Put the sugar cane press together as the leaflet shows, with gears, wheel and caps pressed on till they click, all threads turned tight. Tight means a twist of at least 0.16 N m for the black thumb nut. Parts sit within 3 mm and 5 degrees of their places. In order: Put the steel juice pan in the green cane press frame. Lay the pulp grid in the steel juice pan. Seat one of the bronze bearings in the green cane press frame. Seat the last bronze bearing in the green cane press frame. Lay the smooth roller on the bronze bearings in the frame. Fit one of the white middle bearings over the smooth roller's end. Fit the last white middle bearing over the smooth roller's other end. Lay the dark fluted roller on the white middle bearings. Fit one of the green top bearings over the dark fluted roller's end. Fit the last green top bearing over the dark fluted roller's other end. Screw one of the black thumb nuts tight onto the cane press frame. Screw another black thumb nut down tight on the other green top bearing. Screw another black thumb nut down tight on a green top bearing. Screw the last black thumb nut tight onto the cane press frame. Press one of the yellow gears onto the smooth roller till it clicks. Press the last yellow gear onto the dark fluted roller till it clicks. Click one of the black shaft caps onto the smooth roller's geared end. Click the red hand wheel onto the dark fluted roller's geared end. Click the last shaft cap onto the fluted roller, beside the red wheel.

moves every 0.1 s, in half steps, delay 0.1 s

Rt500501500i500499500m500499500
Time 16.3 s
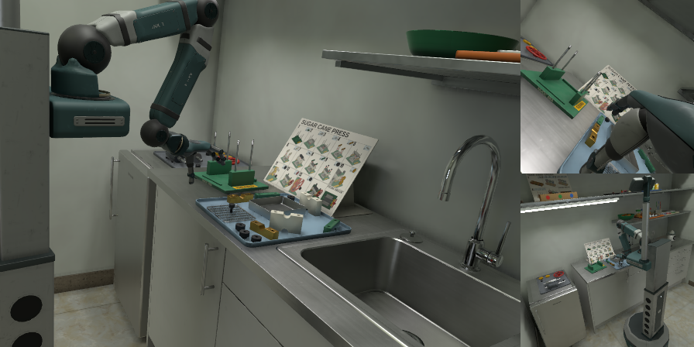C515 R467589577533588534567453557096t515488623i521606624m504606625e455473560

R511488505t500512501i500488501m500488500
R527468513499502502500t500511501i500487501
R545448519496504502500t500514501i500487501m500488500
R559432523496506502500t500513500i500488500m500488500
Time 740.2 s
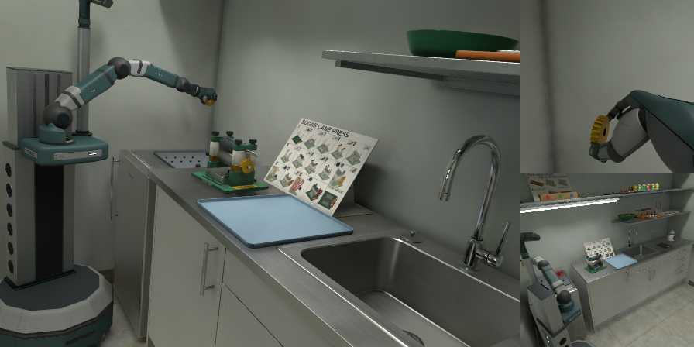C515 R439562849514564575593466513030t515514624i515575625m506545563e345527742

R504500496 B518499463
B522499455
R502500496502500500500 B526499448
B530498441
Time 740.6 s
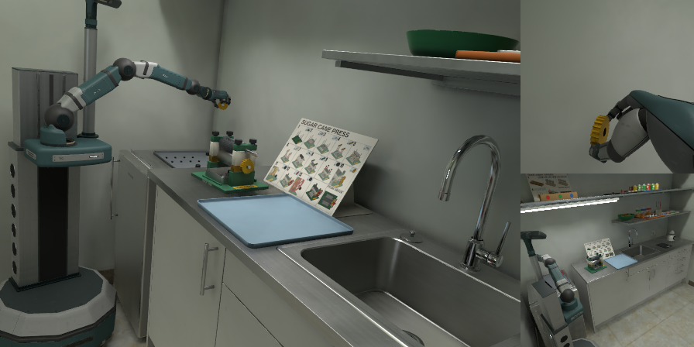C515 R462562824522564573594466502030t515514624i515575625m506545563e354527731

B533498433
R501498496 B536498429
B538497425
R499498498500500500500 B539497421
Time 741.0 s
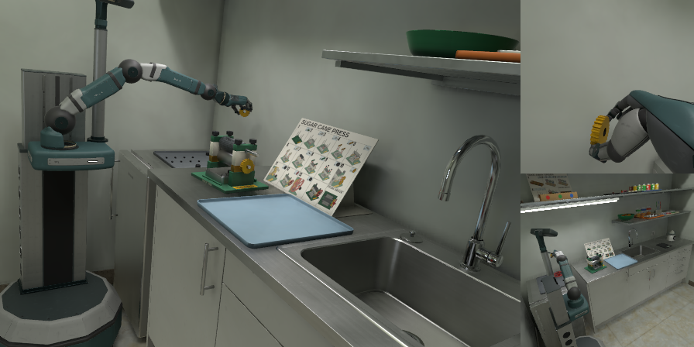C515 R492562776537564567592465482030t515514624i515575625m506545563e368527707

B540497420
B541497419
R499498498 B542497417
B541497418
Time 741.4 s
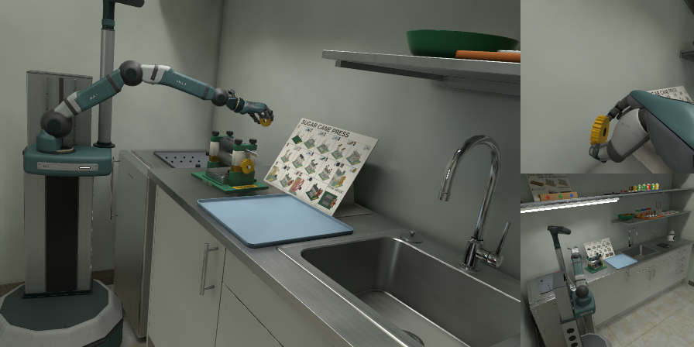C515 R516562712552564556585466461030t515514624i515575625m506545563e378527676

B540497421
B538497424
B536497429
B533497435
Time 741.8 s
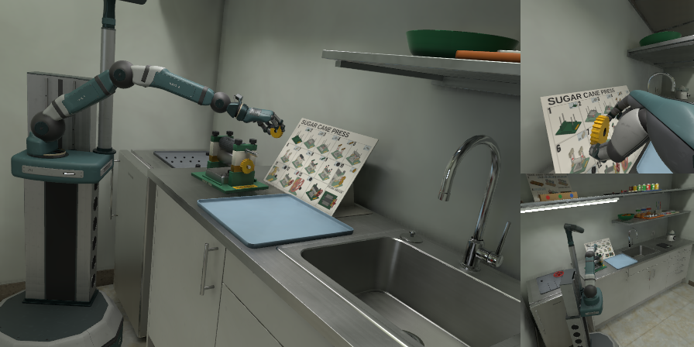C515 R523562646564564543574466442030t515514624i515575625m506545563e380527643

B530498442
R499500502 B526498449
B522498455
R499500502 B518499463
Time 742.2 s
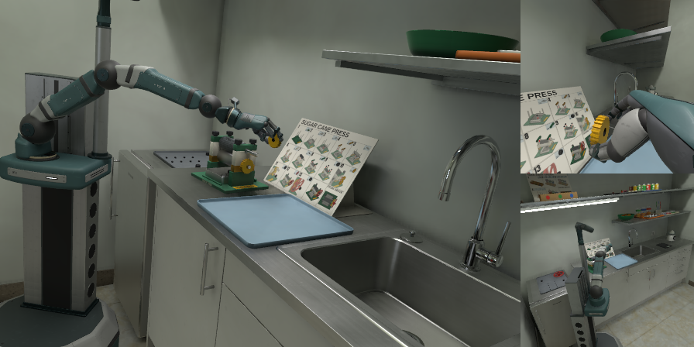C515 R518562598570564531562466430030t515514624i515575625m506545563e376527618

B514499474
R500498504 B510499482
B505499490
R501498503
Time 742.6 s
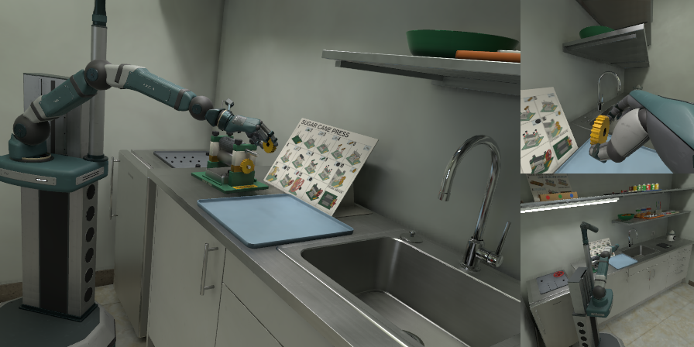C515 R513562578572564526557466426030t515514624i515575625m506545563e373527606

hold
R499500502
hold
hold
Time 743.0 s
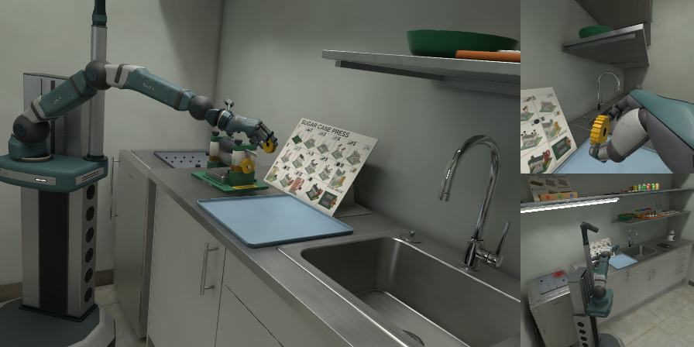C515 R513562578572564526557466426030t515514624i515575625m506545563e373527605

hold
B501500501
B503500503
B507500506
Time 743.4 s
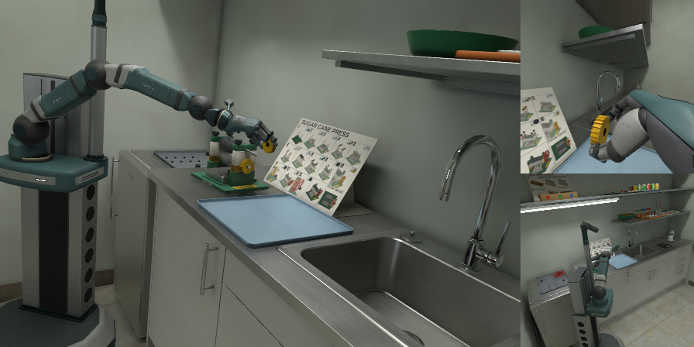C515 R513562578572564526557466426030t515514624i515575625m506545563e373527605

B512500511
B517500516
B521500521
R499500502500500500500 B525501525
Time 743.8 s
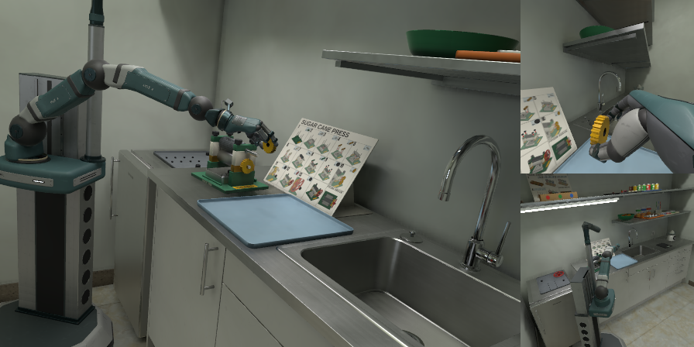C515 R514562578572564528559466427030t515514624i515575625m506545563e373527602

B529501529
B534501531
B539502535
B543502539
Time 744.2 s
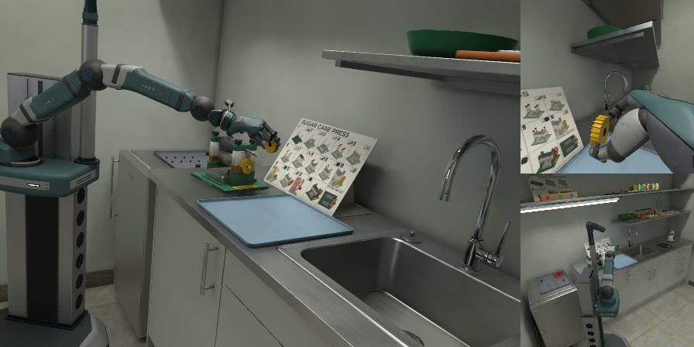C515 R515562580569564533565466432030t515514624i515575625m506545563e373527594

R501498503 B546502540
B549503542
R500500500 B553503546
B556503547
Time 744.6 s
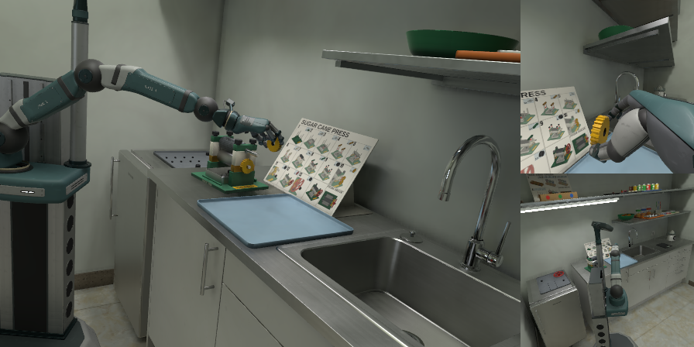C515 R518562586565564542573466440030t515514624i515575625m506545563e375527582

B560504548
B563504551
B565504551
R500500500 B567504552
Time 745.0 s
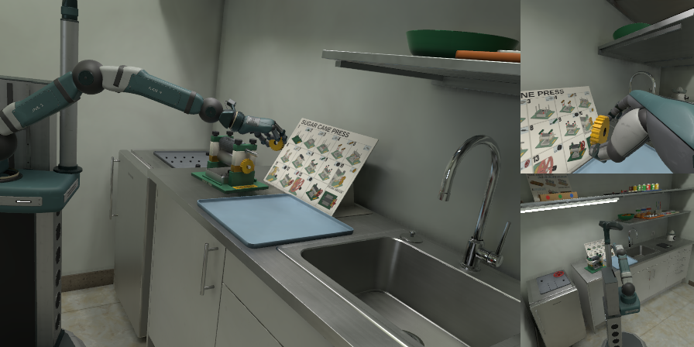C515 R520562591558564551581466452030t515514624i515575625m506545563e379527567

B570504555
B572504557
B572505557
B574505559
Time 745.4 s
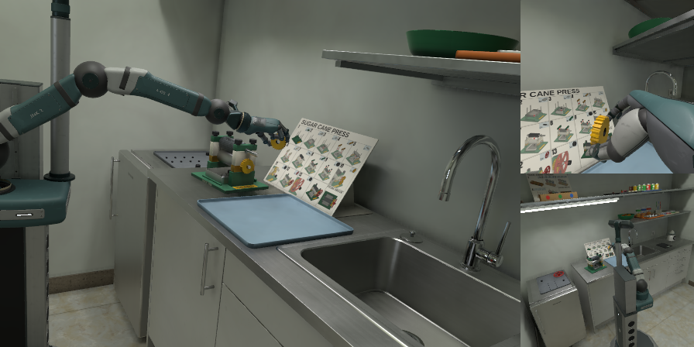C515 R522562597548564560588466466030t515514624i515575625m506545563e387527550

B575505558
B576505559
R500500500500500500500 B576505560
B576505560
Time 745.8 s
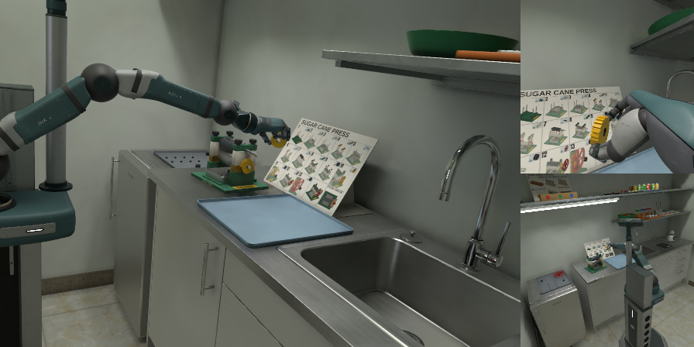C515 R523562605536564568592466483030t515514624i515575625m506545563e398527533

B576505559
B577505560
B575505559
B574505558
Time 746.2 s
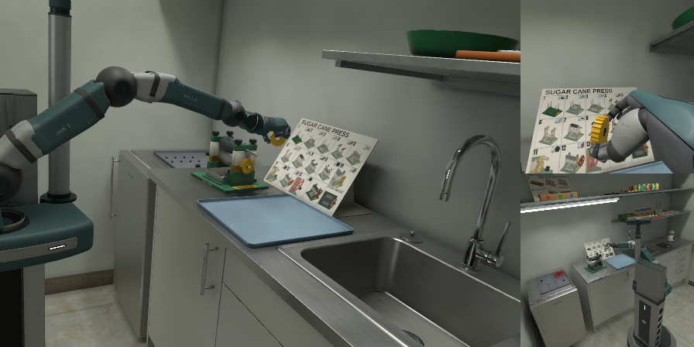C515 R522562611523564573594466500030t515514624i515575625m506545563e413527518

B573504557
B572504556
B570504555
B568504554
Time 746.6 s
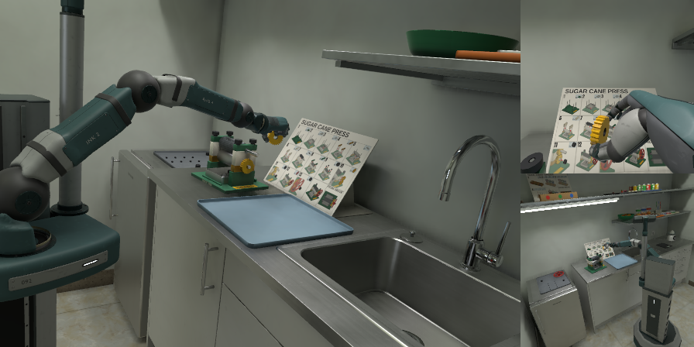C515 R520562618510564576592466517030t515514624i515575625m506545563e430527507

B565504550
B563503548
B560503545
B557503544
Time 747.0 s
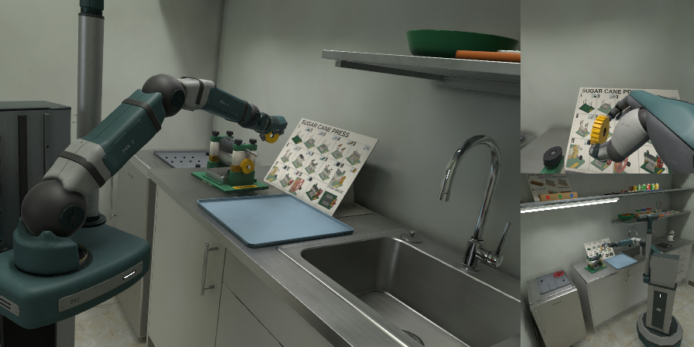C515 R518562623498564577589466531030t515514624i515575625m506545563e446527499

B555502542
B551502537
R502498499 B547502535
B544502533
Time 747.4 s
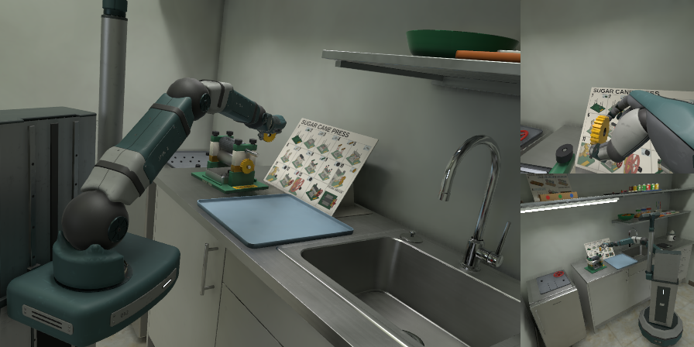C515 R515562627487564576584466543030t515514624i515575625m506545563e461527495

B540501529
B536501525
B532501523
R498500499 B528501520
